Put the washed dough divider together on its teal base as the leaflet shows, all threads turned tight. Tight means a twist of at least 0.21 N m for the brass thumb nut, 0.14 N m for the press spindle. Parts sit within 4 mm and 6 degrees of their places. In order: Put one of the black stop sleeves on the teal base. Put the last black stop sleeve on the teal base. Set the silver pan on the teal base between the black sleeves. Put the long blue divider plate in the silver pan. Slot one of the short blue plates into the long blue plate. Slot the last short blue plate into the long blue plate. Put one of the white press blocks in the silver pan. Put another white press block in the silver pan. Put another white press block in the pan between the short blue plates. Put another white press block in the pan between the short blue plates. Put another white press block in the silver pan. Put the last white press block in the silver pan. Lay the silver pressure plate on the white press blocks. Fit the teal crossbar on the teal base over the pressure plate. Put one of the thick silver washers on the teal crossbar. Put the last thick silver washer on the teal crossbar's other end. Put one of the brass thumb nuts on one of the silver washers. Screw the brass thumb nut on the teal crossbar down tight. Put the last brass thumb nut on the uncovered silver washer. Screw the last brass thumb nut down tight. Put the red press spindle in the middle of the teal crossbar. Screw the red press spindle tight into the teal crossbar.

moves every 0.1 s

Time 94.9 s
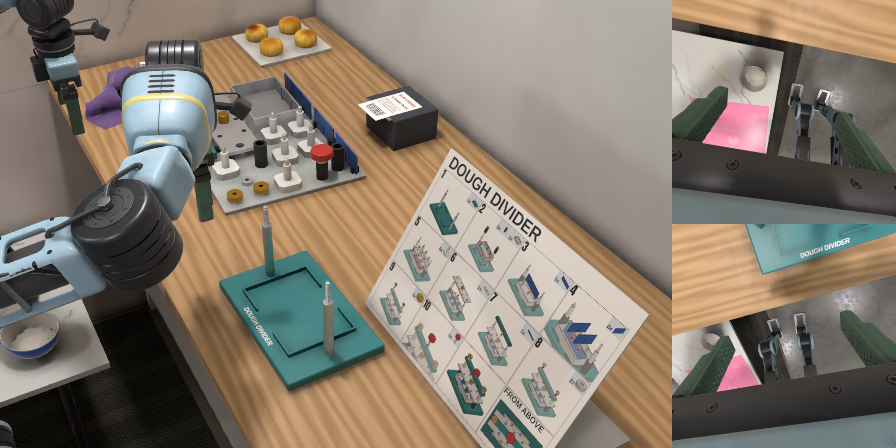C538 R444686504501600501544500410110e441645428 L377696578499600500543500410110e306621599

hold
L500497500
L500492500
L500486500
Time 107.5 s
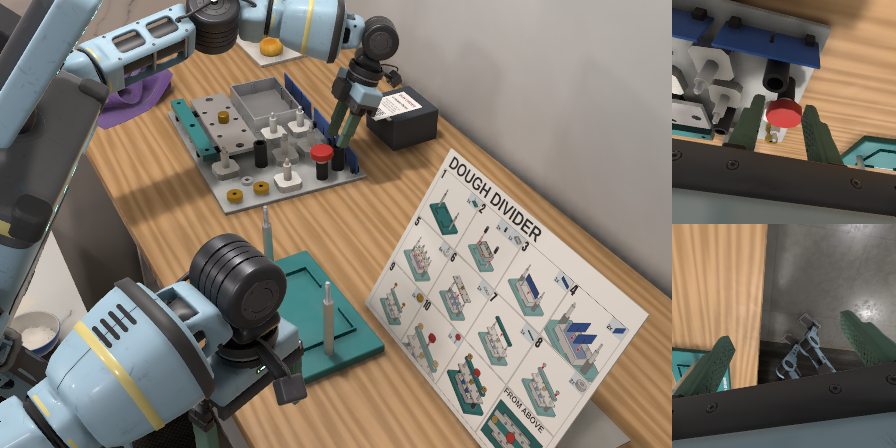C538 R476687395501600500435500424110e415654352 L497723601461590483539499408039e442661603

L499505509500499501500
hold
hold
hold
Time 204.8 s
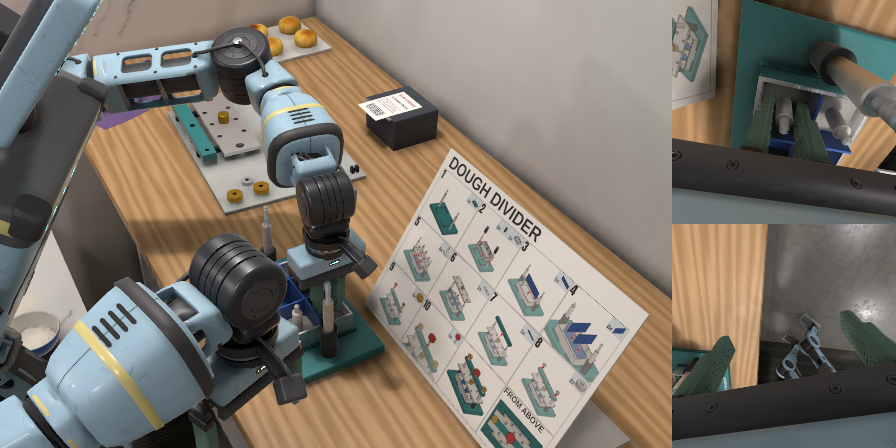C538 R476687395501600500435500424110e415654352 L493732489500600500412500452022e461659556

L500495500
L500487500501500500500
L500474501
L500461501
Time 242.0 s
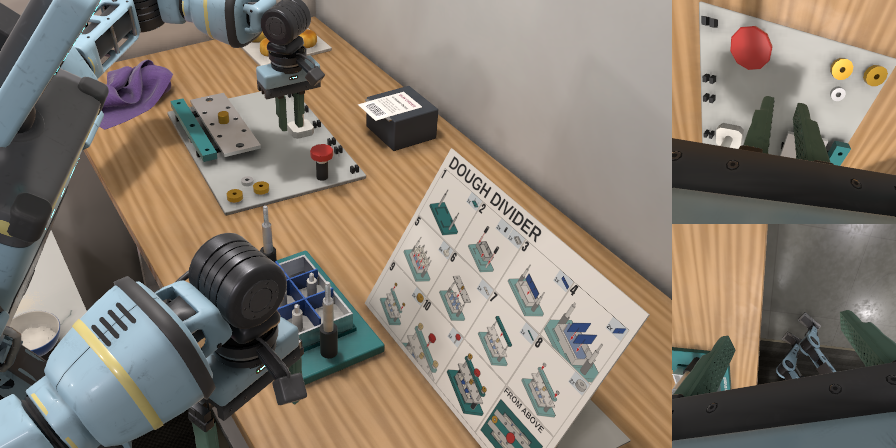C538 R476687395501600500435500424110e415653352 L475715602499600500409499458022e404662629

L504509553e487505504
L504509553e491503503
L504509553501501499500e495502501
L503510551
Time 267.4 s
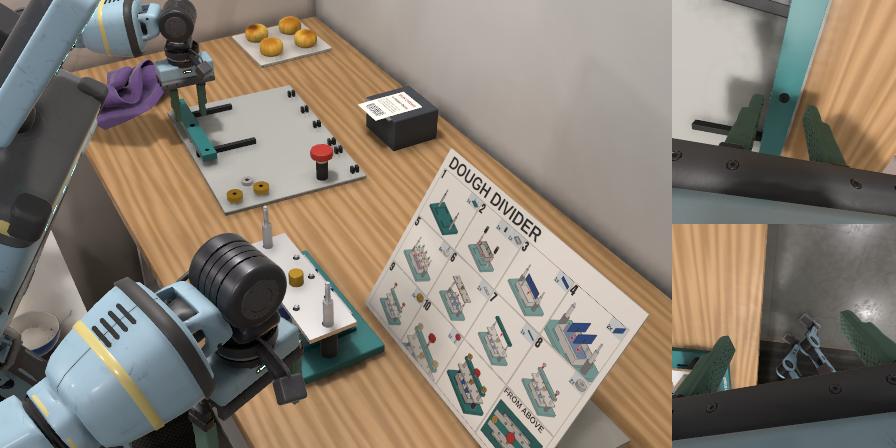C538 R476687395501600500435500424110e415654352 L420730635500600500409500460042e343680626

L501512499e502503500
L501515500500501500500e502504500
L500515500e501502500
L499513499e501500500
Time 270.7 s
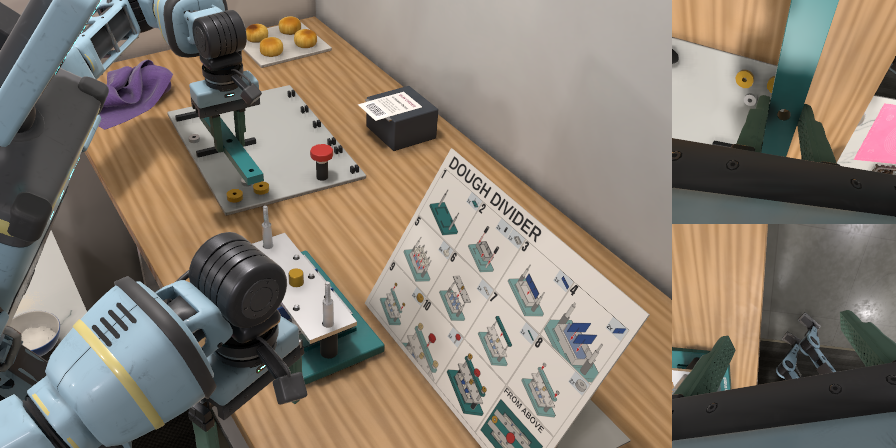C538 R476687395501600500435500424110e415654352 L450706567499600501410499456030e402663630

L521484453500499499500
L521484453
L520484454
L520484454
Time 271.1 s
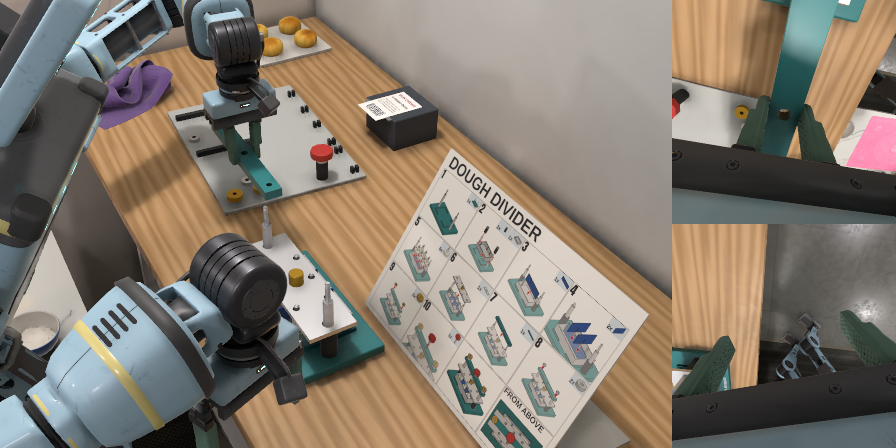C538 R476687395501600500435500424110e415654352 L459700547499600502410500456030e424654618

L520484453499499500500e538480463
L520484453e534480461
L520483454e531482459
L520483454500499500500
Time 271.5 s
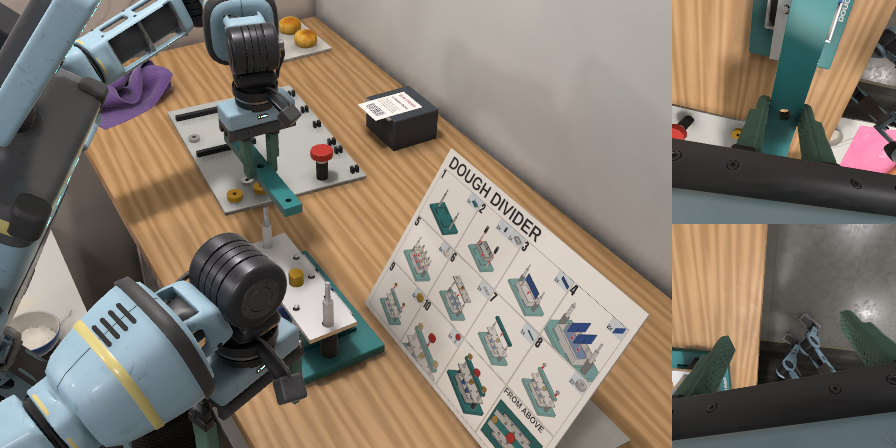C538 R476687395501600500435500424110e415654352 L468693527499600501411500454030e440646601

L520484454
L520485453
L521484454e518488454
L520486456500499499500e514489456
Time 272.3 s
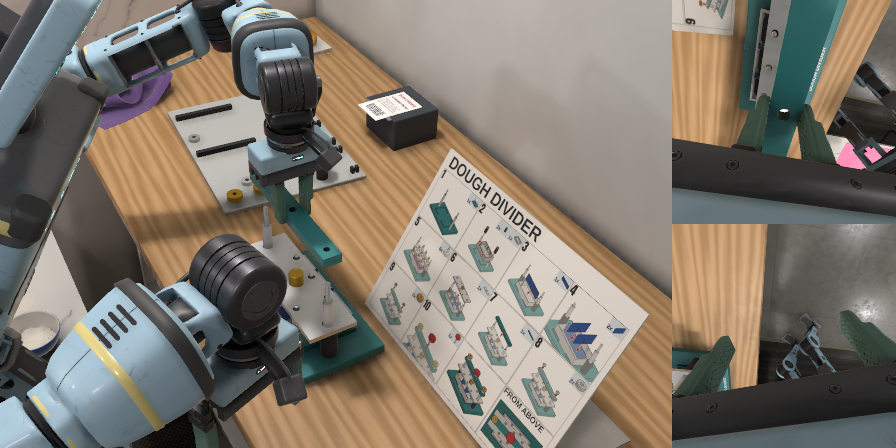C538 R476687395501600500435500424110e415654352 L481694497499600502412500453030e455642569

L500532499e504514503
L500521500
L500509500
L500503501
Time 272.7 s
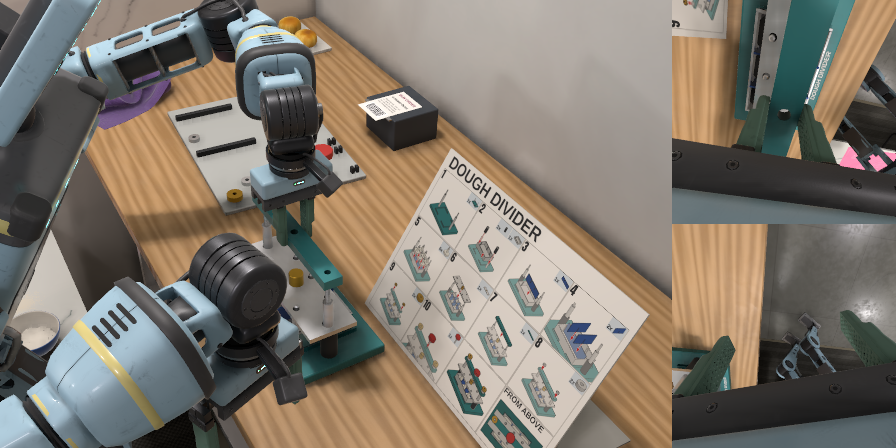C538 R476687395501600500435500424110e415654352 L481702497499600501412500453030e456647569

hold
hold
L499500500
L500502500499500500500
L500504501
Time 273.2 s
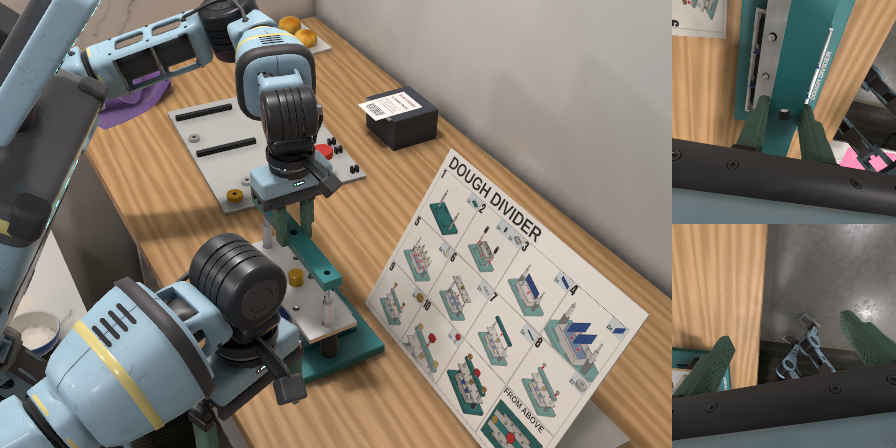C538 R476687395501600500435500424110e415654352 L481702497499600501412500453030e456648570

L500505501
L500504500
L500503499
hold
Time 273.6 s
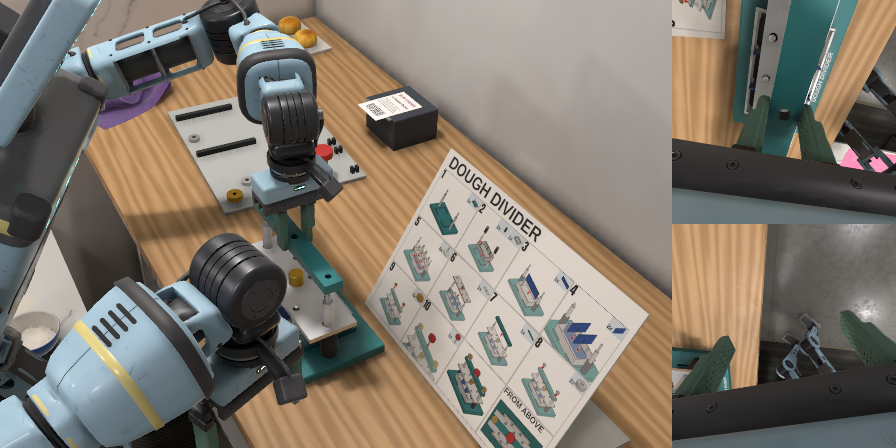C538 R476687395501600500435500424110e415654352 L481704497499600501412500453030e456649570

hold
hold
L500501500
L500504500
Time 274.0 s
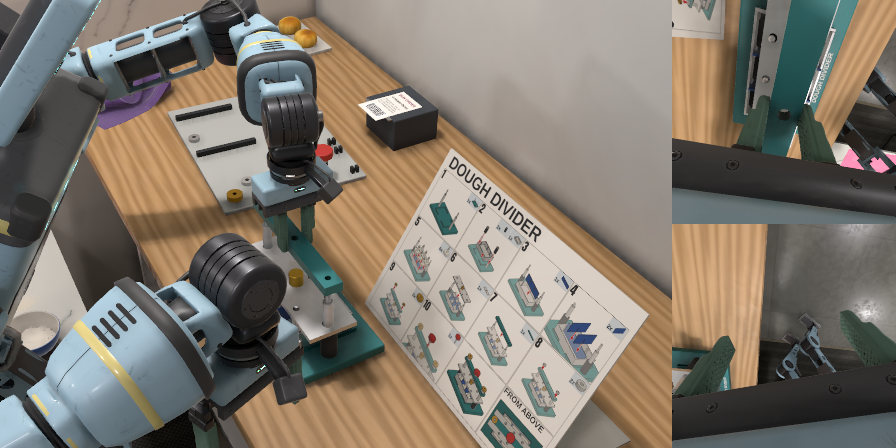C538 R476687395501600500435500424110e415654352 L481705497499600501412500453030e456649570

L500508500
L500511500
L499512500
L499511500
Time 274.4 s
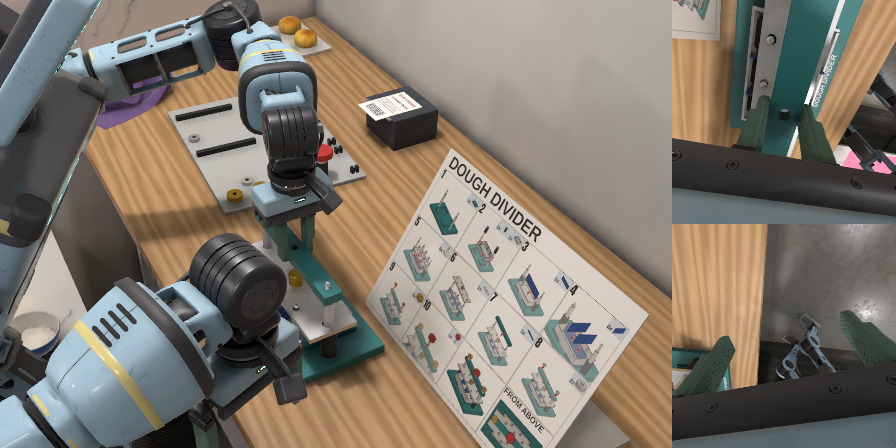C538 R476687395501600500435500424110e415654352 L481710497499600501412500453030e457652570

L500508500
L500505500
L500502500
hold
hold
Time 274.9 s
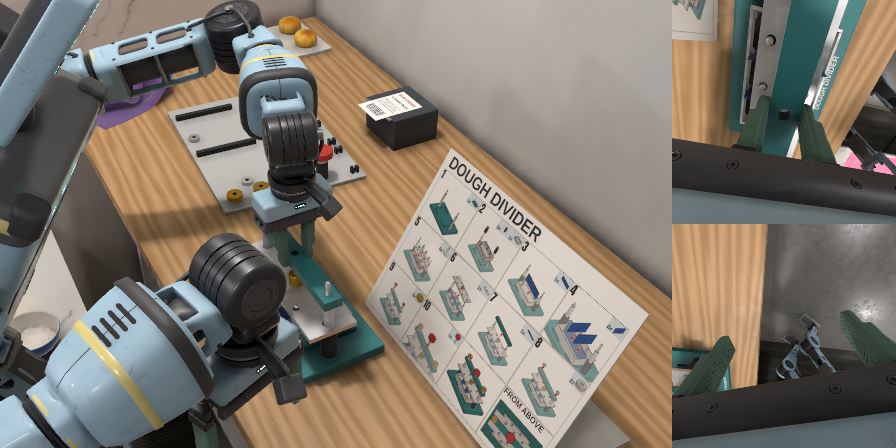C538 R476687395501600500435500424110e415654352 L481712497499600501412500453030e457653570

L500501500500500500510
L500501500500500500508
hold
hold
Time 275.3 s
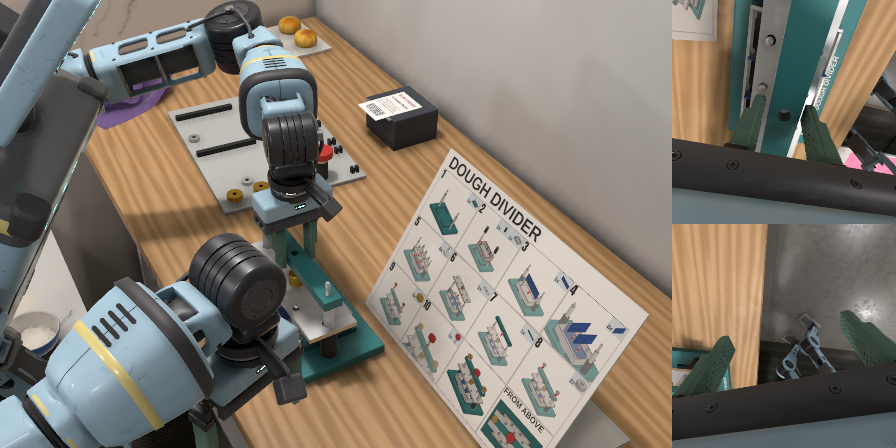C538 R476687395501600500435500424110e415654352 L481712497499600501412500453038e457653570

L500496500
L500488500
L500475500e496485501
L500462500e495480499
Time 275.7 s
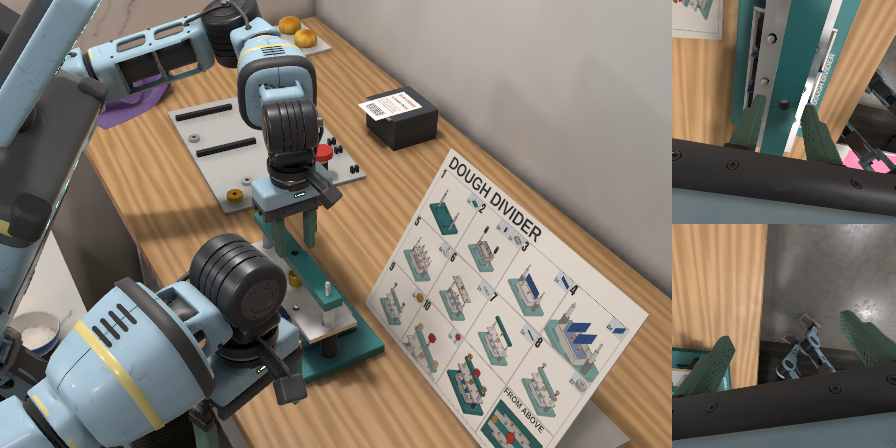C538 R476687395501600500435500424110e415654352 L481705497500600501412500453038e457650570

L498458504e493479503
L496465512e492483510
L493480524e491491521
L490499536500501501500e489501534
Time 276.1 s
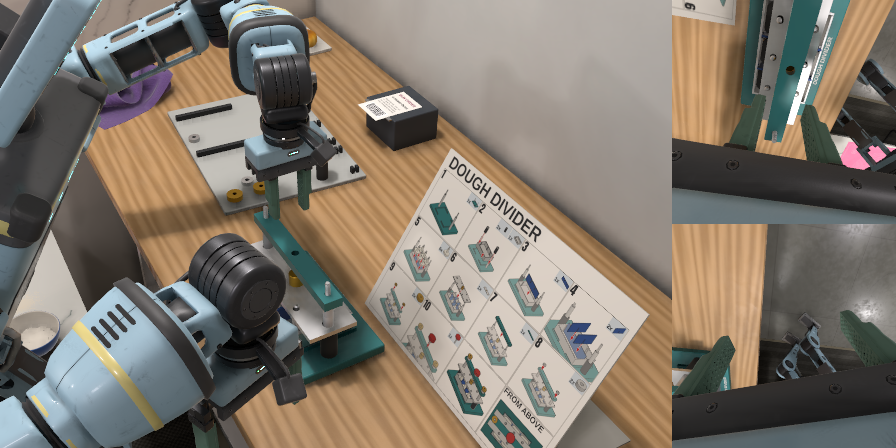C538 R476687395501600500435500424110e415654352 L479693504500600501412500453038e453643575

L487512544e486509543
L486517548500501500500e482511546
L485518549500501500500
L485518549500501500500
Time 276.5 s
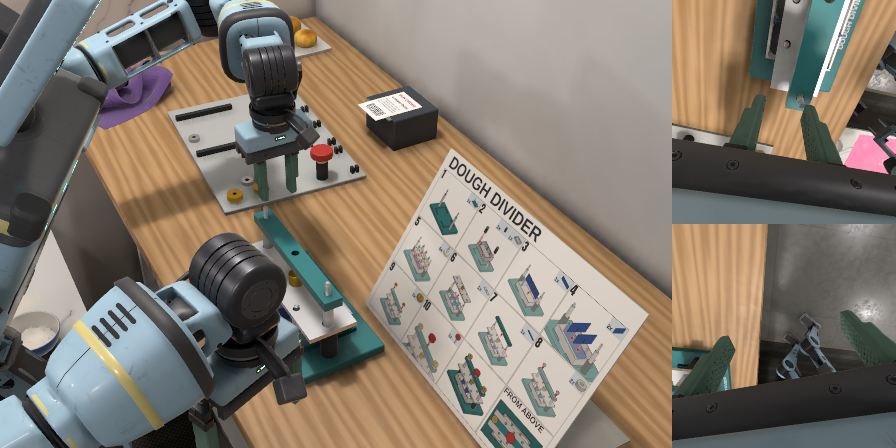C538 R476687395501600500435500424110e415654352 L472700525500600500411500455038e445648594

L485519549501502500500
L486519549
L486518549e465513539
L485518550500501501500e461513537
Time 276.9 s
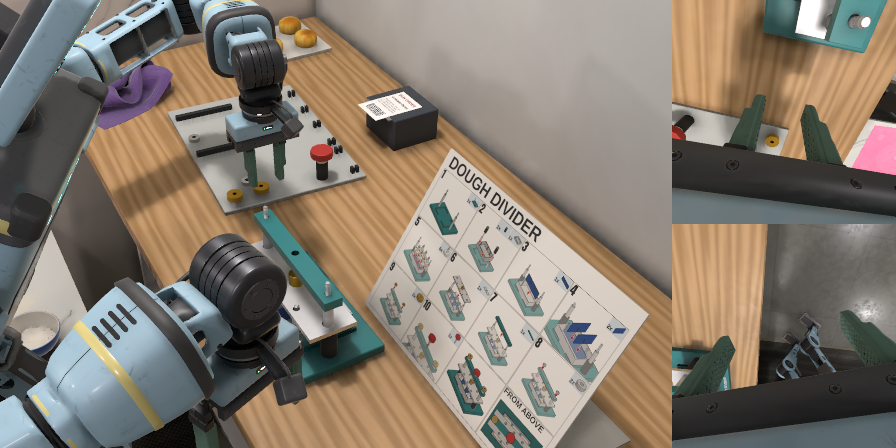C538 R476687395501600500435500424110e415654352 L466708546500600500410500456038e432655612

L485518549e459515534
L485519548500501500500
L486518548501501500500
L486518549501501500500
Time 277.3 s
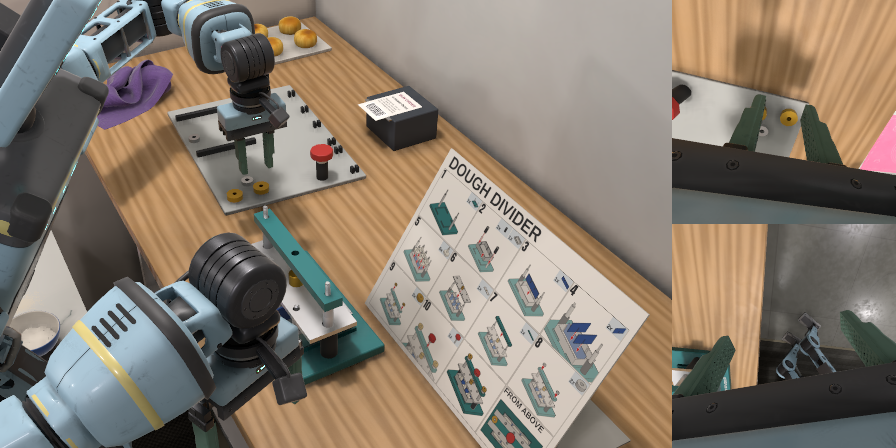C538 R476687395501600500435500424110e415654352 L460716567499600500409500458038e413662625

L485518549500501500500
L485519549500501500500
L487521544501501500500
L490525535501501500500
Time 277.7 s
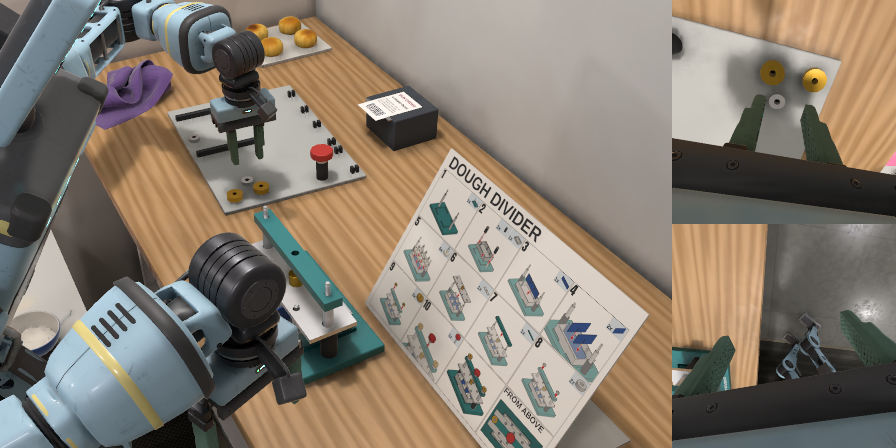C538 R476687395501600500435500424110e415654352 L454725586499600500409499459038e393669632

L493525523
L496521512
L499513504
hold
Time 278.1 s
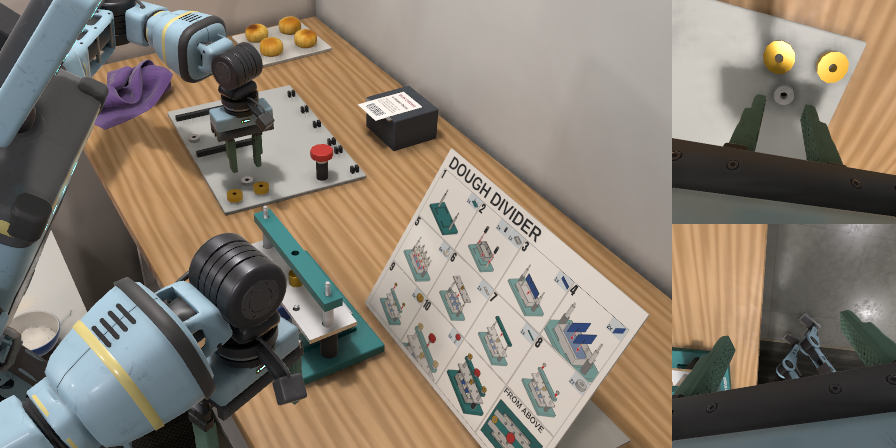C538 R476687395501600500435500424110e415654352 L452732591499600500408499460038e388671633

hold
hold
L500503500500500500497
L500507500500500500497
L500512500
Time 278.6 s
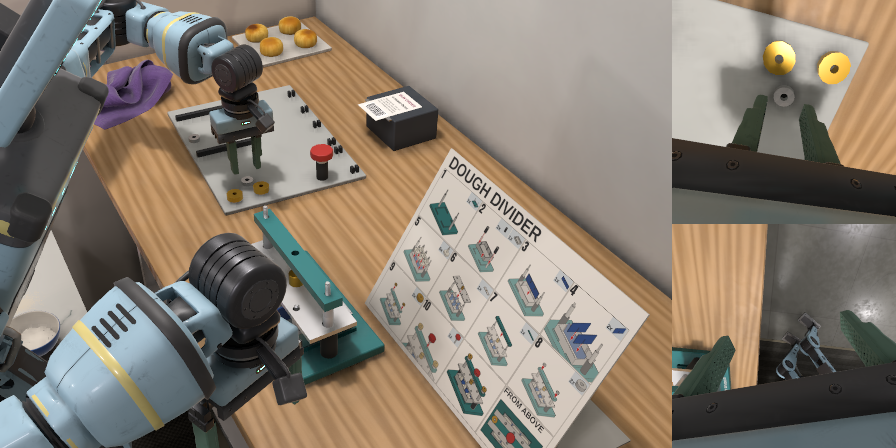C538 R476687395501600500435500424110e415654352 L452734591499600500408499460035e388671633

L500515499
L500515500
L500513500
L501509500
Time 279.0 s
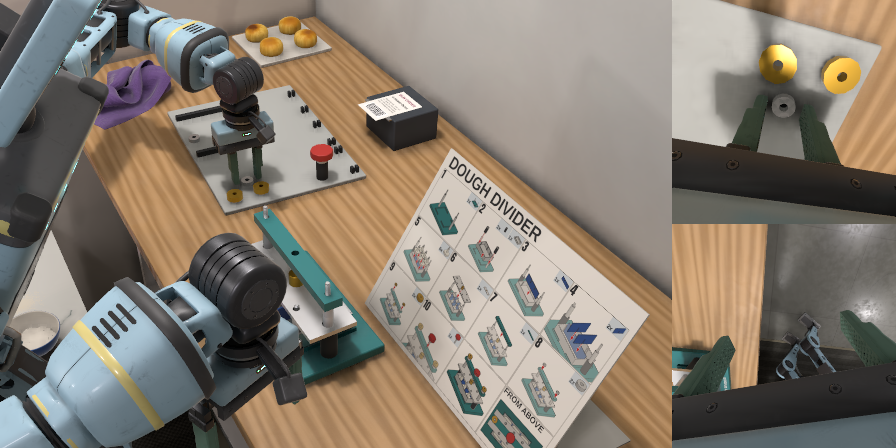C538 R476687395501600500435500424110e415654352 L452739591499600500408499460035e389671633

L500505500
hold
hold
hold
L500500500500500500465
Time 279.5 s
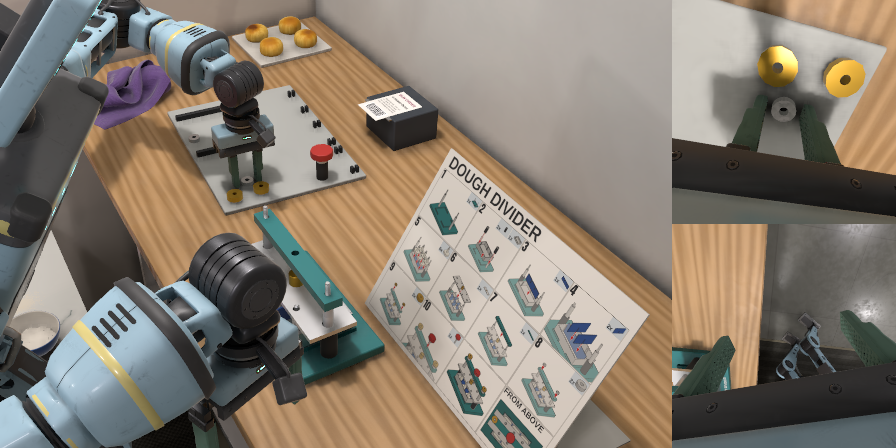C538 R476687395501600500435500424110e415654352 L452741591499600500408499460035e389672633

hold
hold
hold
L500497500
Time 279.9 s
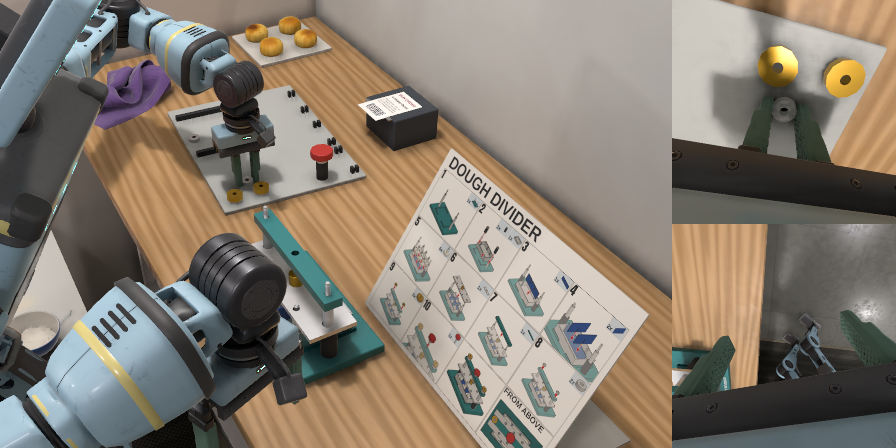C538 R476687395501600500435500424110e415654352 L452741591499600500408500460023e389672633

L500491500
L501480500
L501467500
L500457498
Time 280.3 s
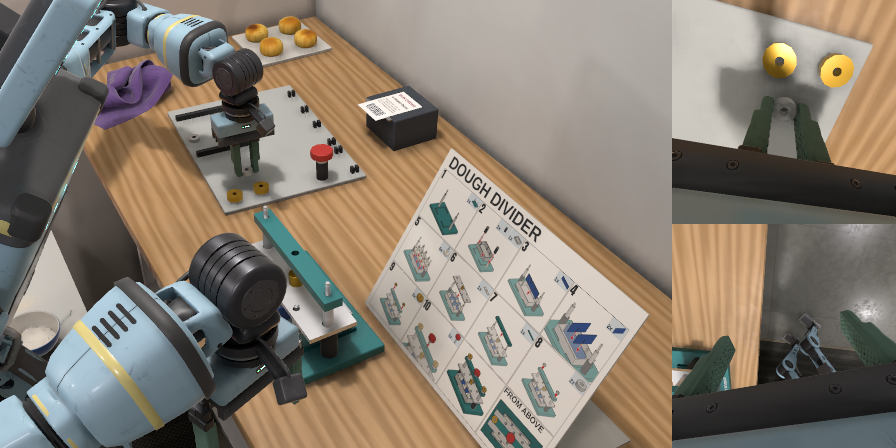C538 R476687395501600500435500424110e415654352 L453733591500600500408500460023e388671633

L501453496
L504457488
Re500500501 L508468476e525488495
L513478464
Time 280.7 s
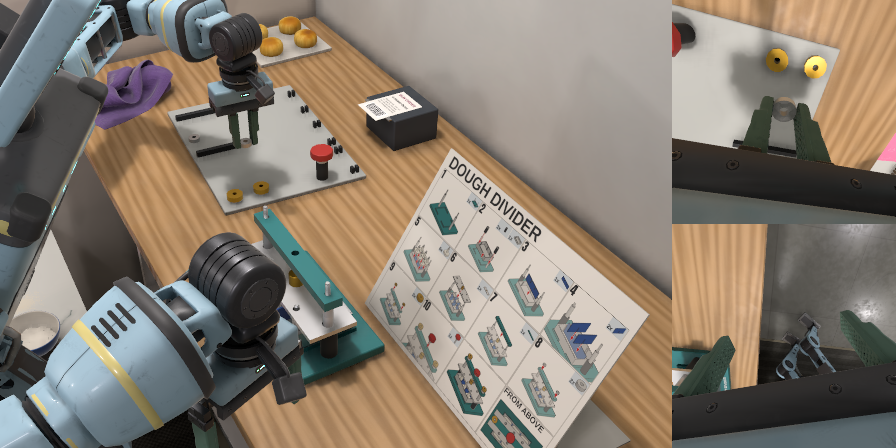C538 R476687395501600500435500424110e415654352 L454715585500600500408500460023e393668632

L516484456500499500500
L517489451
L517490450499499500500e548484478
L518490450499499500500e546482475
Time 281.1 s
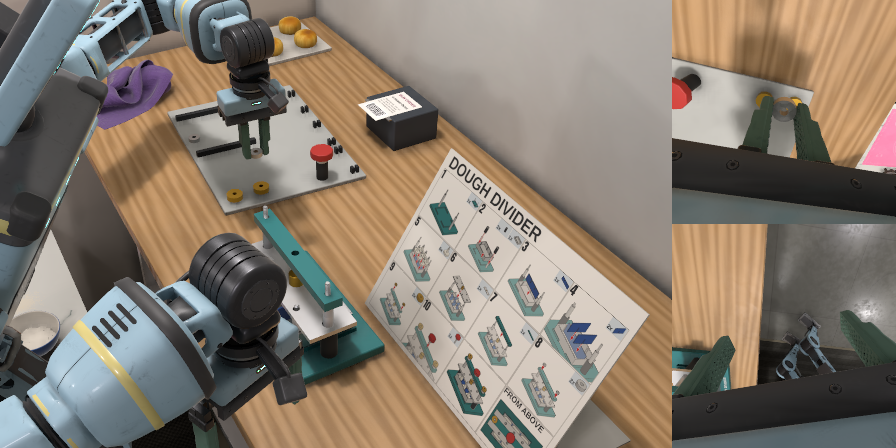C538 R476687395501600500435500424110e415654352 L461709566499600501409500459023e413661625

L517489451
L517489450500499500500
L517489450
L517490450500499500500e538487462
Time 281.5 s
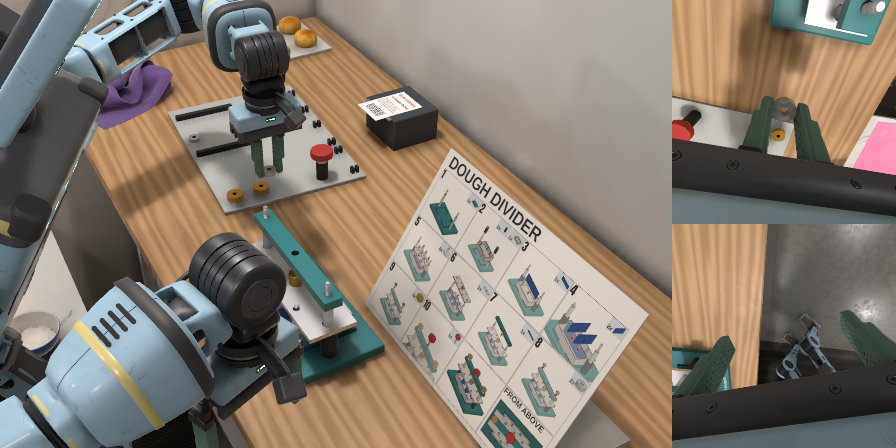C538 R476687395501600500435500424110e415654352 L469705544499600501410500457023e432654612

L517490451e533485461
L518489450499499499500e531486457
L517489450e527490458
L517489450500499500500e525492455
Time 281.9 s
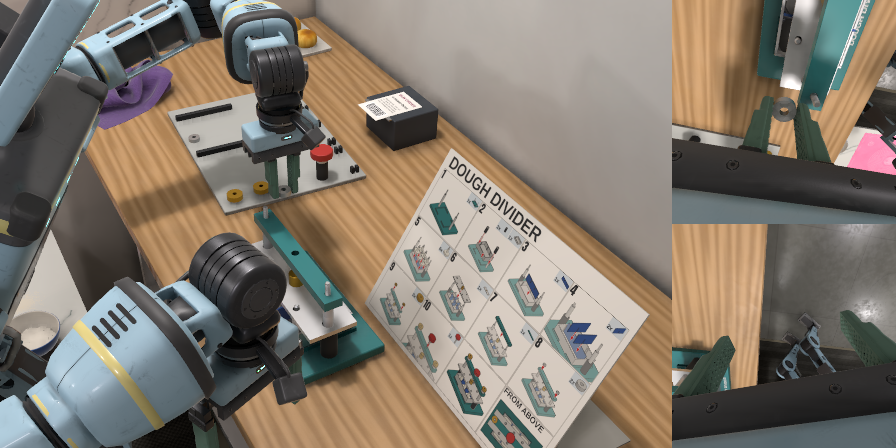C538 R476687395501600500435500424110e415654352 L476700523499600501410500456023e446649594

L517489451500499500500e522492453
L518489450e518491452
L517490451499499499500
L517490451
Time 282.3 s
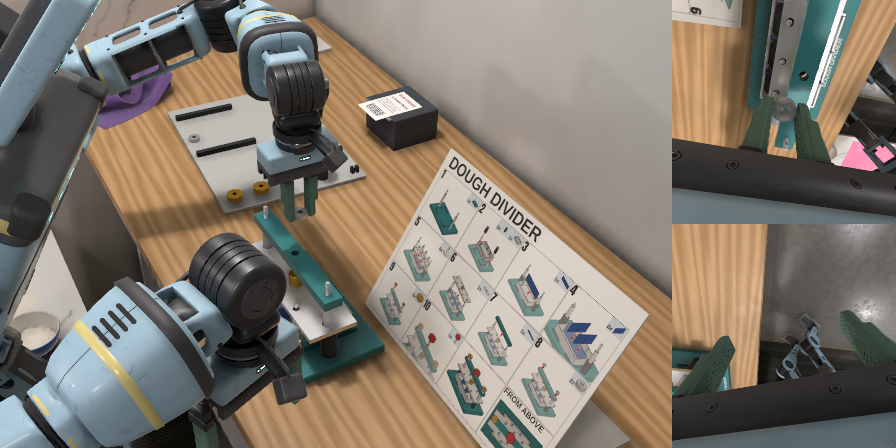C538 R476687395501600500435500424110e415654352 L484696501499600501411500455023e455646572

L517490451500499499500
L517491452500499500500e505496446
L516495454e502499448
L513504463500499499500e501505458
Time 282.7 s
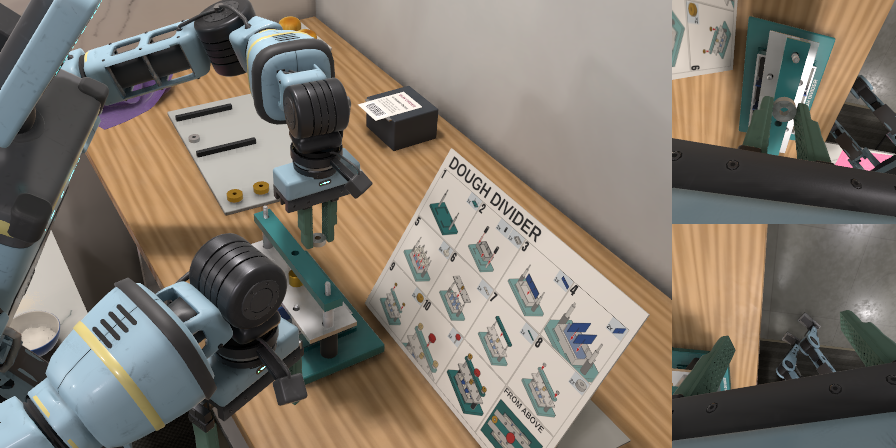C538 R476687395501600500435500424110e415654352 L491692481499600501411499453023e458645549

L509518476e501510475
L506525488e502511488
L503523496
L500514499499500500500
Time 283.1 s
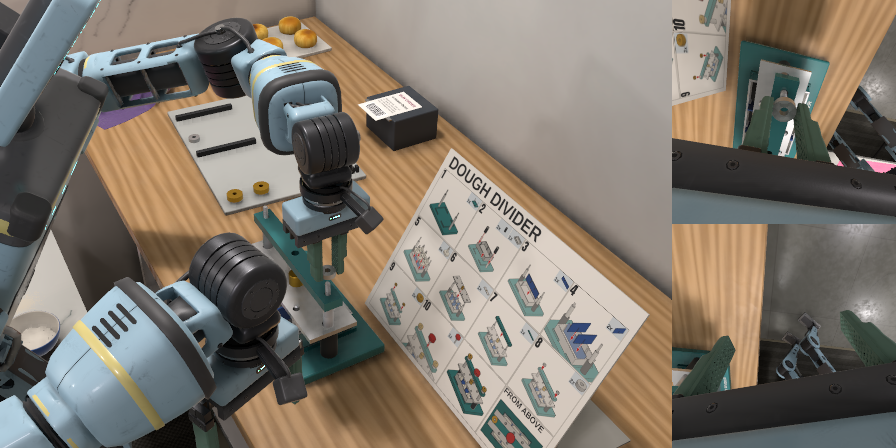C538 R476687395501600500435500424110e415654352 L494701473500600501412500453023e458649542

L500507500
hold
hold
hold
L500501501
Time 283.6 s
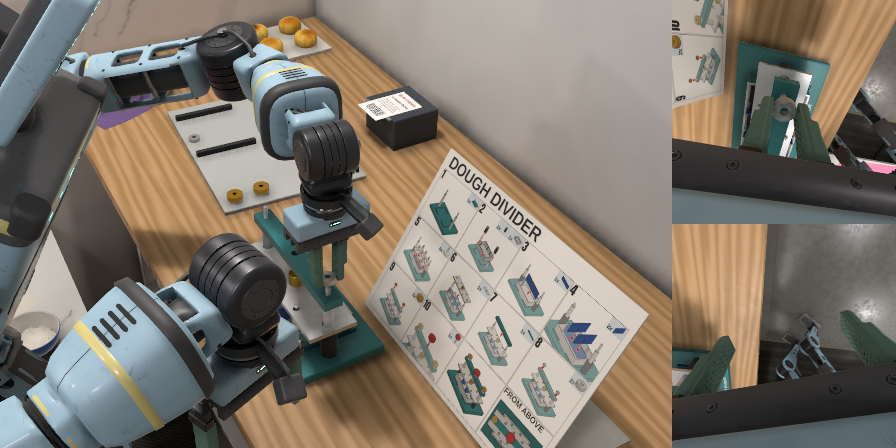C538 R476687395501600500435500424110e415654352 L494702473499600500412500453023e459650542

L500502501
L500504501
L500505501
L500505500
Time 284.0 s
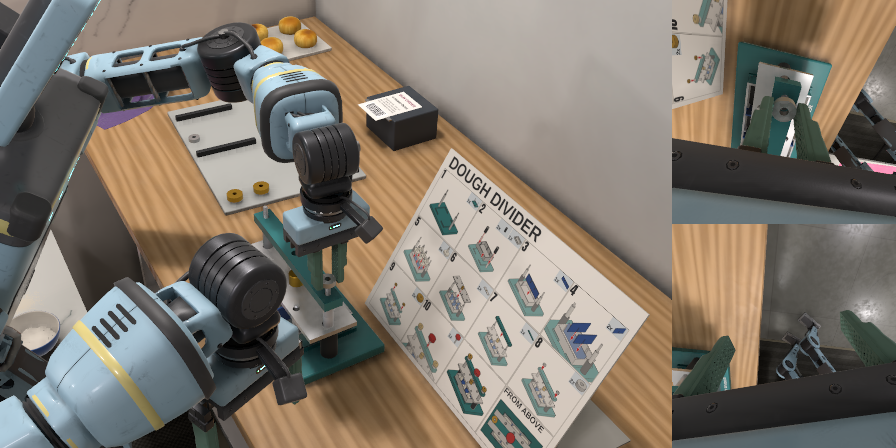C538 R476687395501600500435500424110e415654352 L494704474499600500412500453023e459651543

L500504500
hold
hold
hold
L500502500
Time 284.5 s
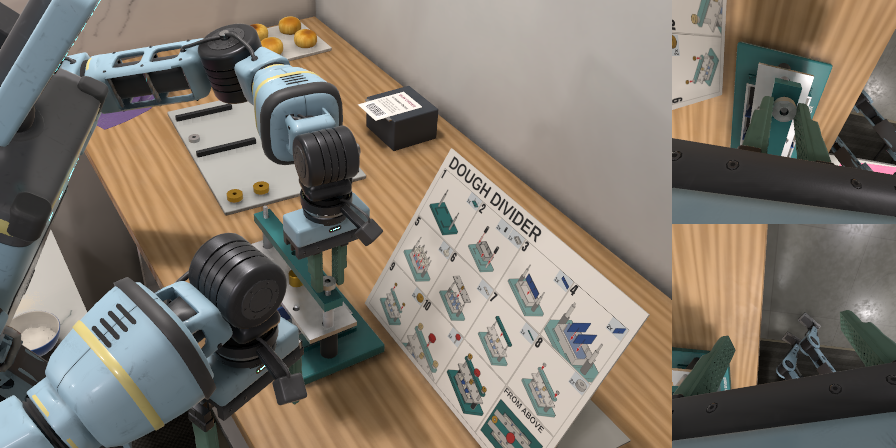C538 R476687395501600500435500424110e415654352 L494705474499600500412500453023e459651543

L500504500
L500507500
L500508500
L500507500
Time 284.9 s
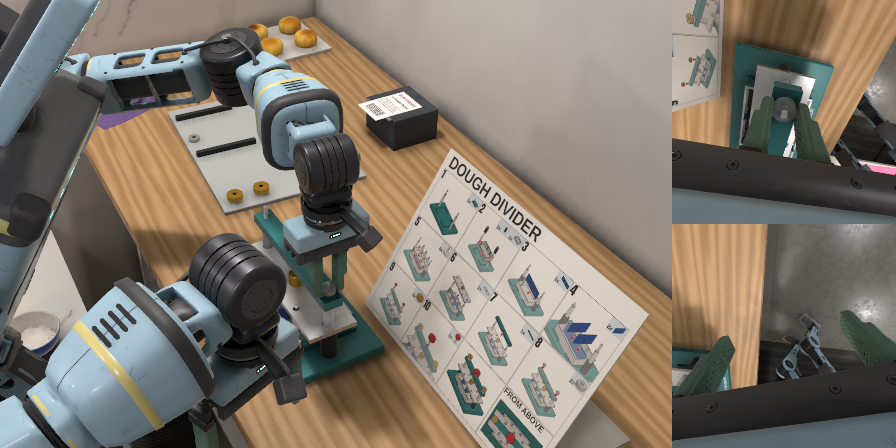C538 R476687395501600500435500424110e415654352 L494708474499600500412500453023e459653543

L500505500
L500503500
hold
hold
L500501500500500500510
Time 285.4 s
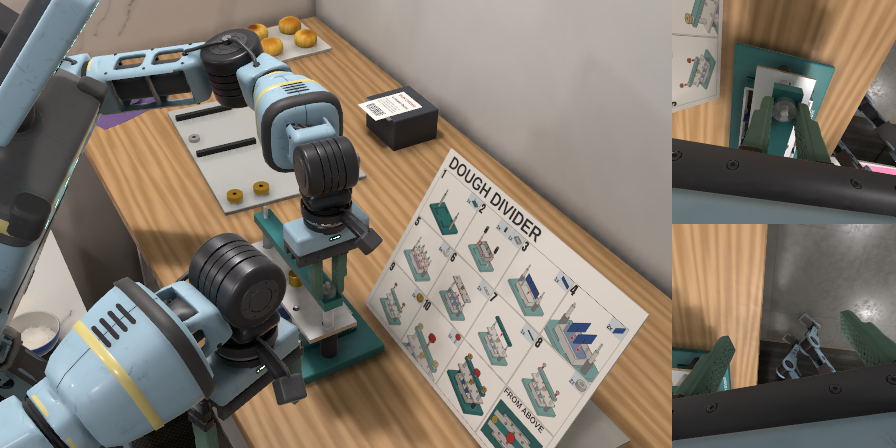C538 R476687395501600500435500424110e415654352 L494709474500600500412500453023e460654543

L500501500500500500509
hold
hold
L500495500
L500487500
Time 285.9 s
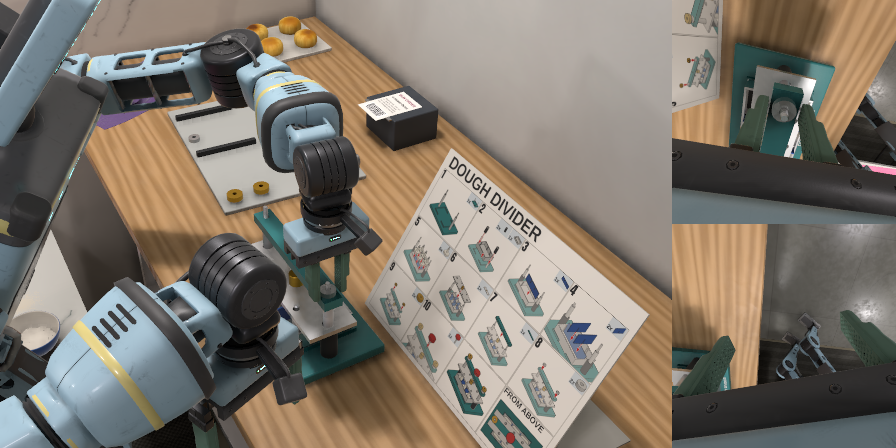C538 R476687395501600500435500424110e415654352 L494708474499600500412500453032e459653543

L500475500
L500463501
L497460506500498500500e494478504
L493467515500496500500e495479515
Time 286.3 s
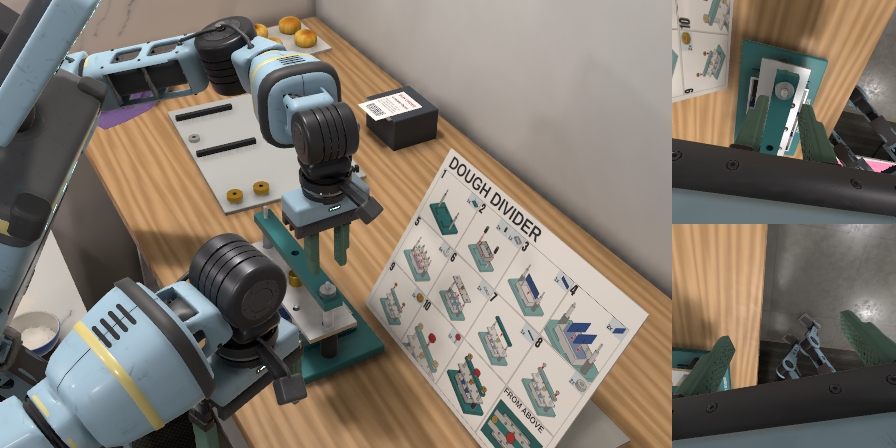C538 R476687395501600500435500424110e415654352 L493695475500600500412500452032e458647543

L488482527500493500500e497486531
L483497538500490500500e498494545
L479508546500488501500e496498553
L478511549500487501500
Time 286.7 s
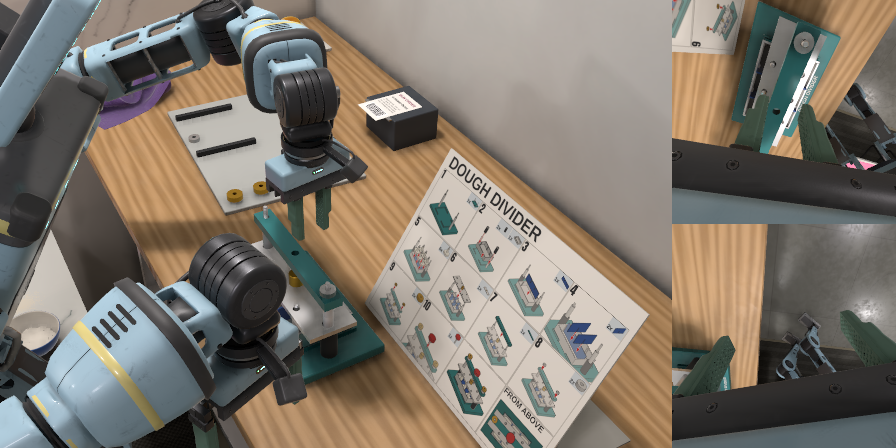C538 R476687395501600500435500424110e415654352 L486691490500600500420500440032e456643561

L477511549500487501500
L477512549500487500500
L478512549501487500500e482503550
L478512550501486501500e478503549
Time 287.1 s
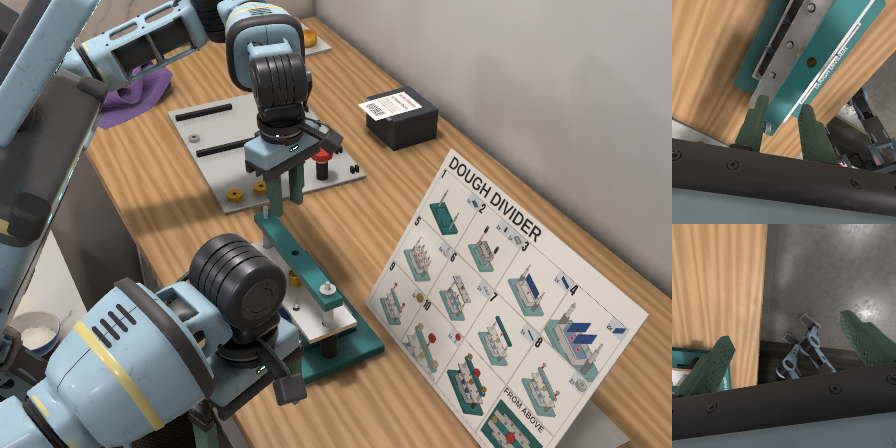C538 R476687395501600500435500424110e415654352 L477696511501600500433501426032e450644584

L477512549500486501500e476506546
L477512548500487501500e473509546
L478511548500487501500e470511544
L478512549501487501500e467513542
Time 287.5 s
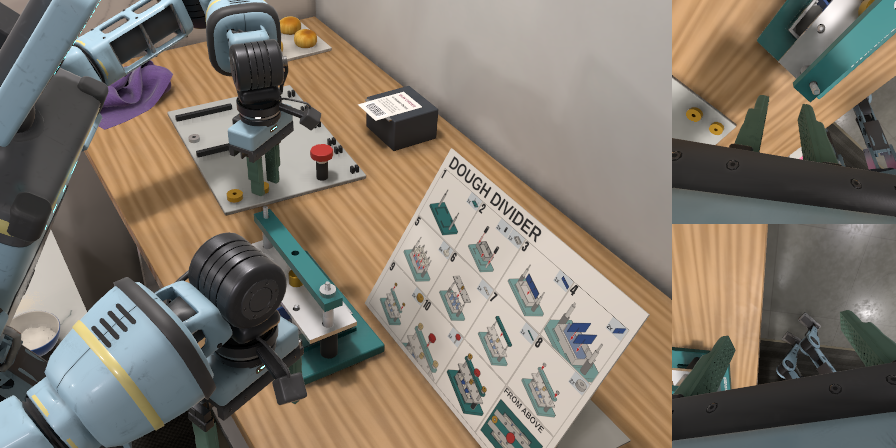C538 R476687395501600500435500424110e415654352 L467701532500600500449500414032e438648604

L478512549501487500500e463514540
L478511548500487500500e458514539
L478512549500487501500e455517536
L478512549501487501500e452518533
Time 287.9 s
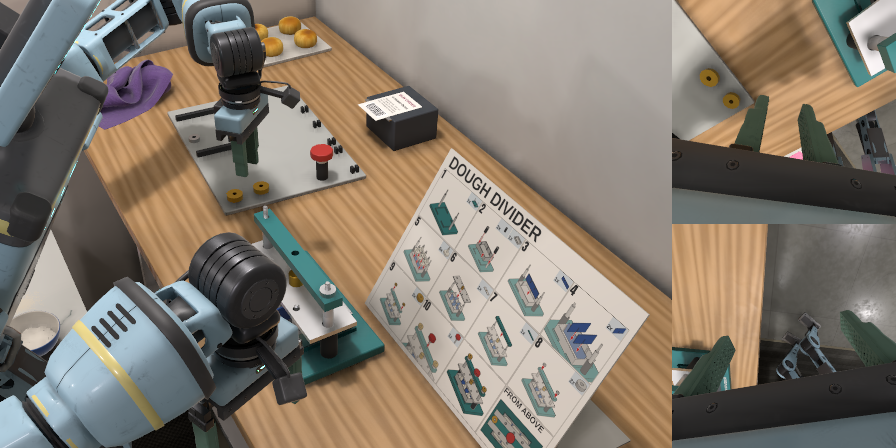C538 R476687395501600500435501424110e415654352 L457706553500600500467500406032e420654621

L478512548501487500500
L478510548501487500500
L477511549500487501500
L477511548500487500500
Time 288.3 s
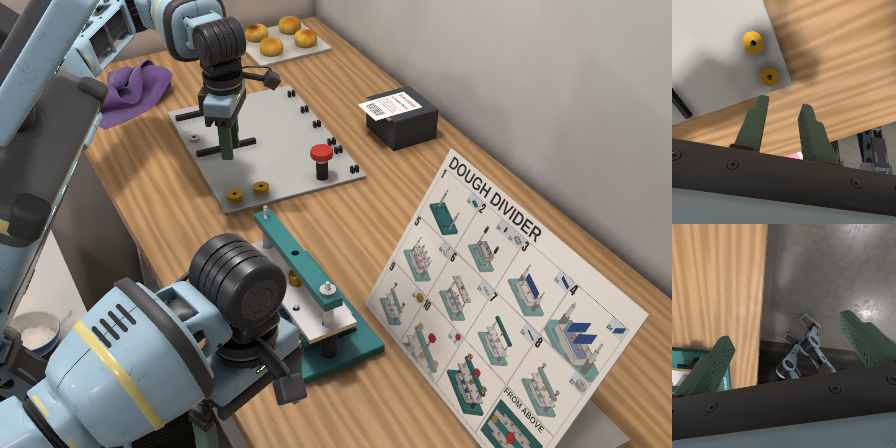C538 R476687395501600500435500424110e415654352 L448711574500600500486500401032e396664631

L478512548501487500500
L478512548501487501500
L478511548501487501500e449524499
L478511549500487500500
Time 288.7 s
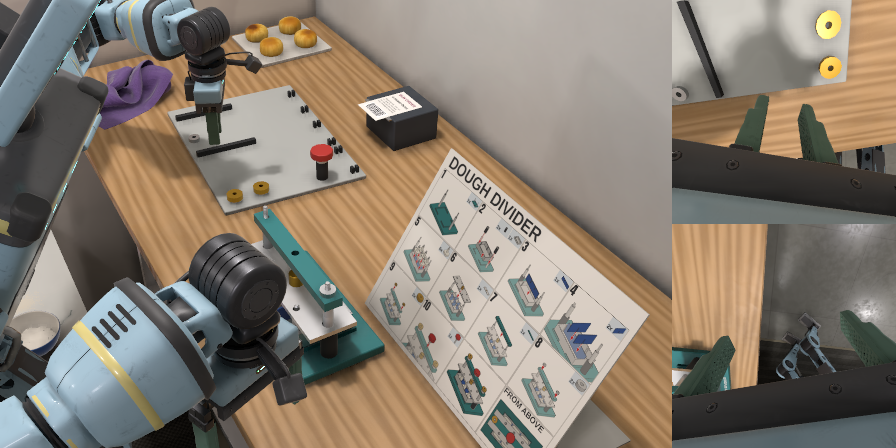C538 R476687395501600500435500424110e415654352 L438716594499600500506500400032e372675633

L478511549500487500500
L478512549501487500500
L478512548501487500500
L478511548501487500500
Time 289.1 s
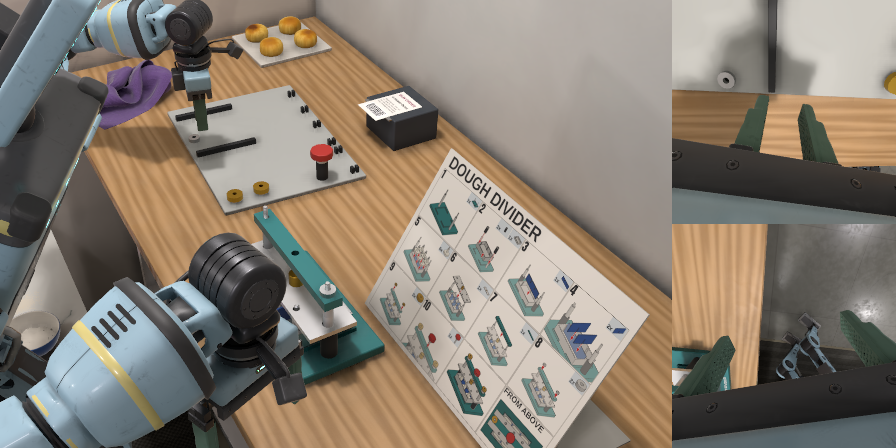C538 R476687395501600500435500424110e415654352 L428721615500600500525500403032e354681629

L480514544501488500500
L485520535501491500500
L490522523500494500500
L495519511500497500500
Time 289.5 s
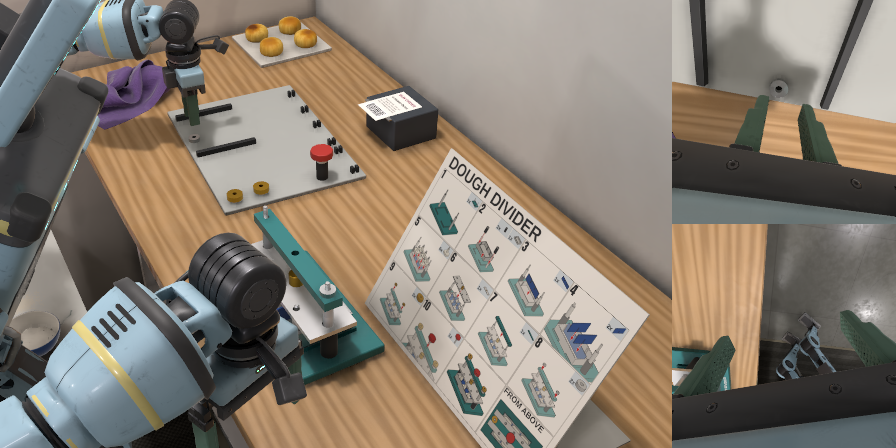C538 R476687395501600500435500424110e415654352 L421729630500600499539500408032e344682626

L499513504
L500506501
hold
hold
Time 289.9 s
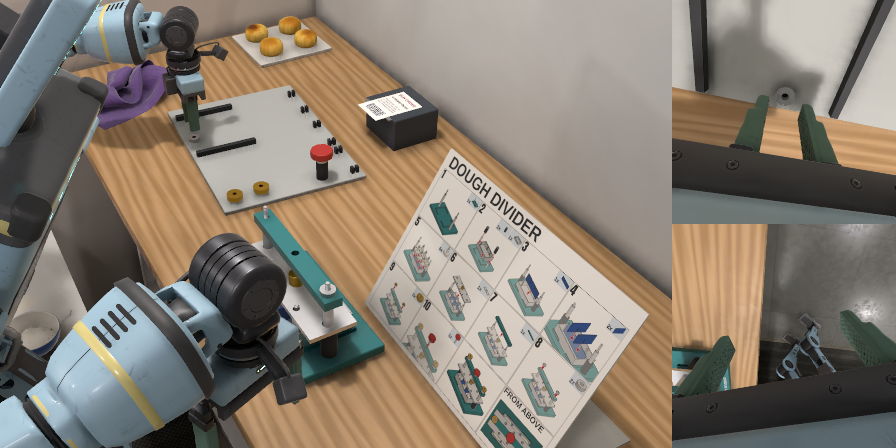C538 R476687395501600500435500424110e415654352 L421732632500600500539500408032e344682626

L500503500500500500504
L500507500
L500512499
L500514499
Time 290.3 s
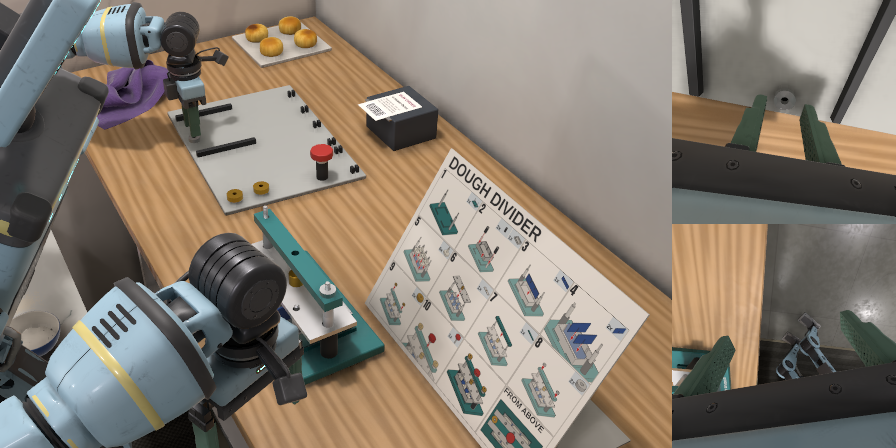C538 R476687395501600500435500424110e415654352 L421736631500600500539500408036e344682625

L500514500501499500500
L500513500e501502500
L500509499500500500500e500505499
L500505500e500504499
